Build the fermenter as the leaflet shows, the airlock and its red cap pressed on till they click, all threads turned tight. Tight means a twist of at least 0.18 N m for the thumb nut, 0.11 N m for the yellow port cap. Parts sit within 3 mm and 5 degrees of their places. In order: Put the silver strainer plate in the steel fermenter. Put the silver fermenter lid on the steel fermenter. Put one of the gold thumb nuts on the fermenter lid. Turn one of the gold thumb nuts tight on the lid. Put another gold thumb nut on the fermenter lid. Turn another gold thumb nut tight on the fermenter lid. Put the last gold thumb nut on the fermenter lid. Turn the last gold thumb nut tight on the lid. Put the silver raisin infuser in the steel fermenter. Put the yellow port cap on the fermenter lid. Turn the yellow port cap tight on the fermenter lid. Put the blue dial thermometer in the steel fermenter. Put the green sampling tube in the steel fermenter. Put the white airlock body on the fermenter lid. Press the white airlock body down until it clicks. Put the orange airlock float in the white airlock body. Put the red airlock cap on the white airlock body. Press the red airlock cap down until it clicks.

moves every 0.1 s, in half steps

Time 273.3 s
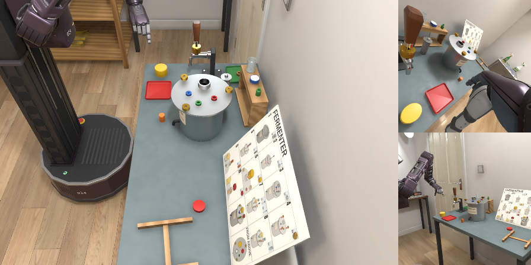C550 R447684532500600500539500408060t513489603i513588604m505537562r492534556l482533550e414601505

hold
hold
hold
hold
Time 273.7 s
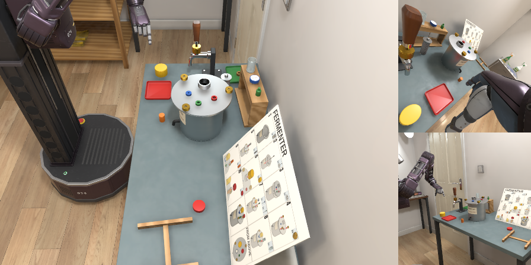C550 R448685531500600500539500408060t513489603i513588604m505537562r492534556l482533550e414601505

hold
hold
hold
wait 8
R519502493503502492500t500515501i499489501
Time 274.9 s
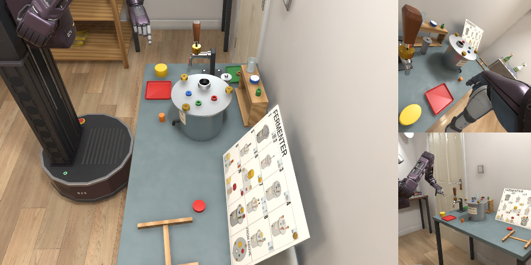C550 R448685531500600500539500408060t513490603i513588604m505537562r492534556l482533550e414601505

R541506484506504486500t500516501i499488501
R567510474509506478500t500515501i500488501
R586514467512506470500t500511500i500489500
R598516463512508465500t500513500i500489500e528528466
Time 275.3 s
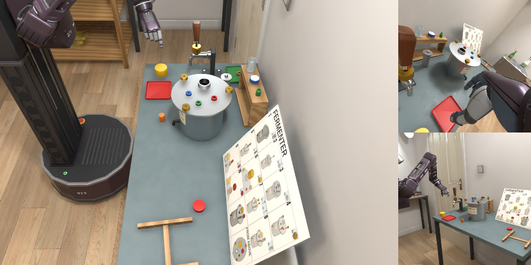C550 R463687526516598507535501406034t513508605i513572606m505537562r492534556l482533550e417603501

R604516463513508463500t500513500i500490500e540542454
R605518460512508461500i500490500e544554449
R607518459511508459500t501504499i501494499r500500499e542560449
R606518462511508459500t500501500i500496500r499500500e541568451
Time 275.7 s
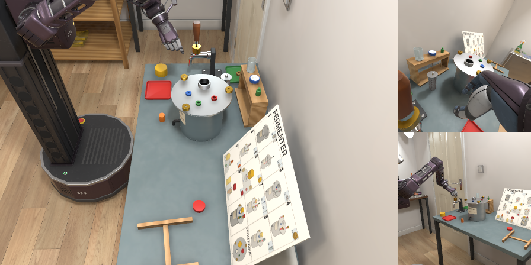C550 R482690519538592512531500405018t513519605i513561606m505537562r492534556l482533550e424612492

R606518462511508459500t501505499i501492499r500500499e540576454
R606518462511510459500t501515497i502484496m500500497r500500498l500500498e536580460
R606520462511510459500t500505499i500495499m499500500r500501500l501500500
R599522465510508462500t499496501i499505501m500500501r500500501l500500501
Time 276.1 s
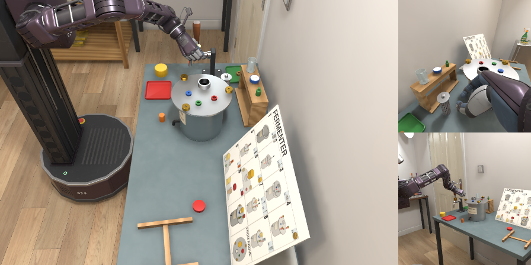C550 R506694510564575516524500403004t514527603i514551603m505536561r492534554l482533549e432627485

R587524473508506465500e524574495
R571528481506506471500i499507501e522580496
R556532486506506475500e518580496
R537532493504504480500
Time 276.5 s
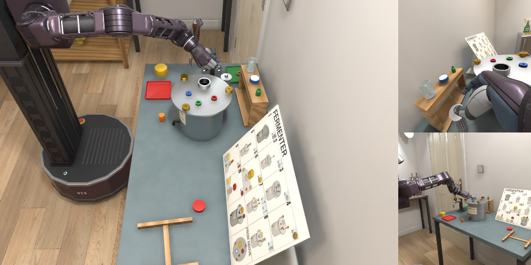C550 R520699506577562516520500402016t512519605i513560605m505537563r492534556l482533550e436642484

R521528498503502483500
R510518502
hold
R499500503
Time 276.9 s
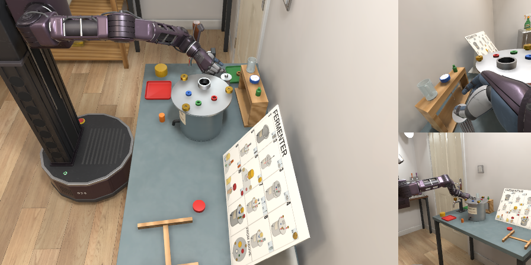C550 R523702506580558516519500402016t512519605i513560605m505537563r492534556l482533550e437647485

hold
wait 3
R504516503e503524501
R512534505e505548506
R515544504
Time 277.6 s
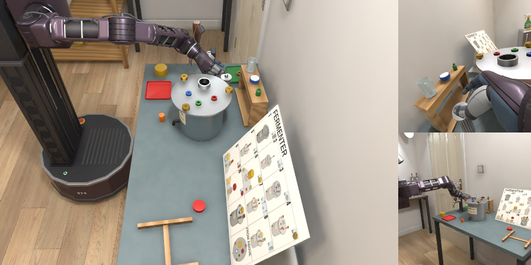C550 R524706506580558516519500402016t512519605i513560605m505537563r492534556l482533550e437652486

R513538505
R509528505
R506522504e501536506
R504512503
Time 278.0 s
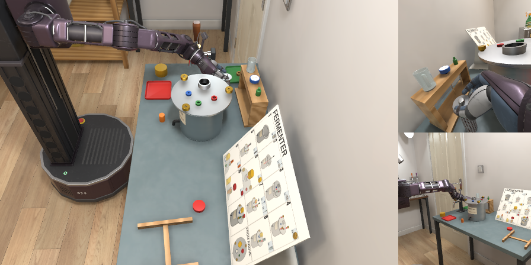C550 R526712507580558516519500402016t512519605i513560605m505537563r492534556l482533550e438659489

hold
hold
hold
Rt500506500i500496500
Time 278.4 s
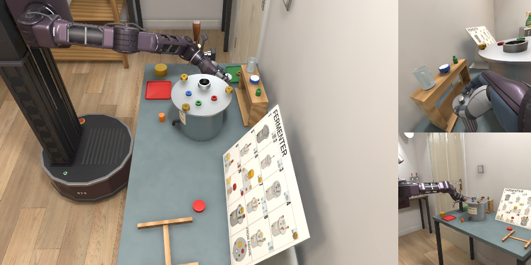C550 R527713507580558516519500402016t512519605i513560605m505537563r492534556l482533550e438660488

hold
Rt500507500i500496500
Rt500500499i500496500
Ri500496500
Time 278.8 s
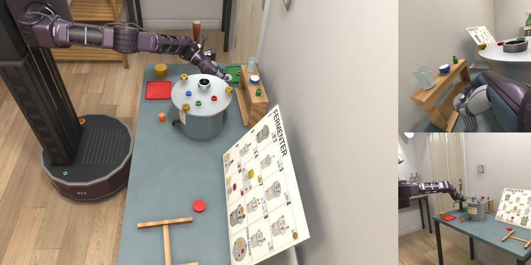C550 R527713507580558516519500402010t513524605i513557605m505537563r492534556l482533550e438660488

Rt500504499i500498500
Rt501510498i501494498m500500498r500500498l500500498
Rt501513498i501493498m500500497l501500498
Rt501510498i501494498r500500497
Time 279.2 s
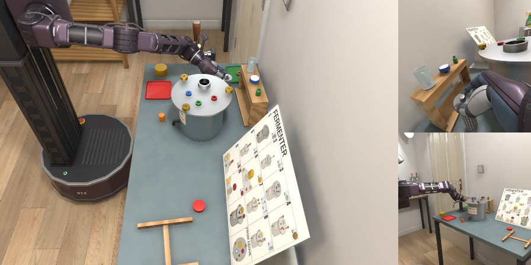C550 R527713507580558516519500402010t513524604i513555605m505537562r492534555l482533549e438660488

Rt500507499i500497499m500500497l501500498
Rt500506498m500500497r500500498l500500498
Rr500500498l500500498
Rr500501498
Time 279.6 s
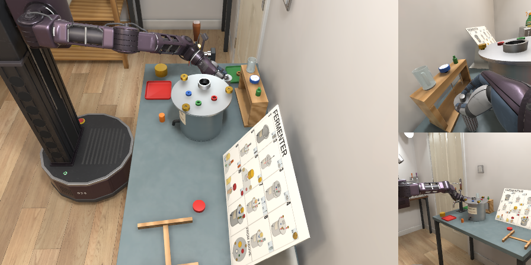C550 R527713507580558516519500402009t513524604i513556605m506537557r492533552l482533547e438660488

hold
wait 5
Rt500503500i500498500
Rt501500500i500499500
Rt500498500i500502500
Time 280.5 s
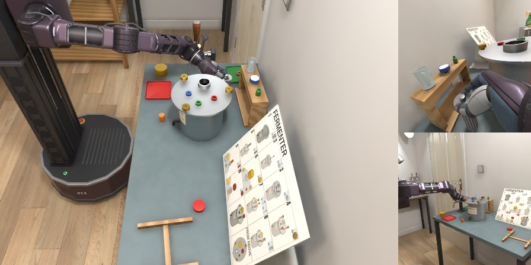C550 R527713507580558516519500402010t513524605i513556605m506537557r492534551l482533546e438660488

Rt500497500i500504500
hold
hold
hold
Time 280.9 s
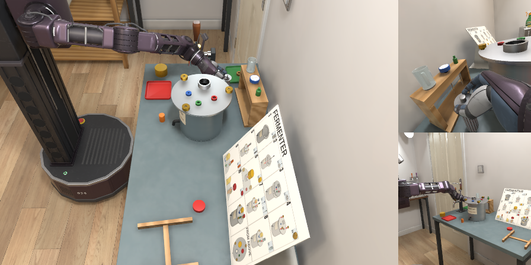C550 R527713507580558516519500402014t512521605i513559605m506537557r492534551l482533546e438660488

hold
R494490501
R488472499
R484458499t500498500i500499500m500500501r500500501l500500501
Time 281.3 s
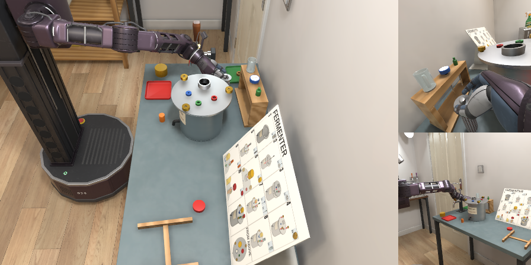C550 R526710506580558516519500402014t512521605i513560605m506537557r492534551l482533546e438659487

R484456499m500500503r500500502
R485462501i499500500m500500504r500500503l500500502
R487468500500502500500i500501500l500500502
R491478500
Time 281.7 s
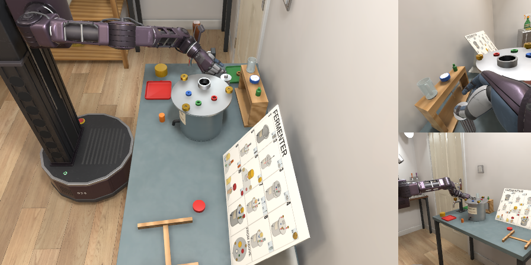C550 R523704506580558516519500402016t512519605i512559605m506536561r492534553l482533548e437653483

Rm500500502r500500502l500500501
R498496501l500500501
hold
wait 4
R503516501
